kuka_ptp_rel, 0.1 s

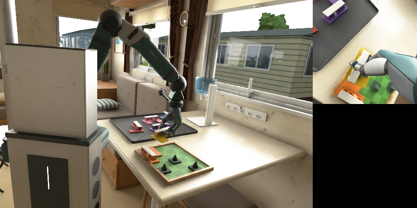R joints 71 14 119 47 -15, 183 -345 86, -34 50 -80, 45 -66 -60, 0, tips 60 44 115, 21 42 117, 5 43 114. Torso joints 474. Base. Camera -710 -370 449, 97 8 -25, 10 -99 7

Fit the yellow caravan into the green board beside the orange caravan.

PTP_REL {A1 0.88, A2 0.68, A3 -0.21, A4 -0.32, A5 1.11}
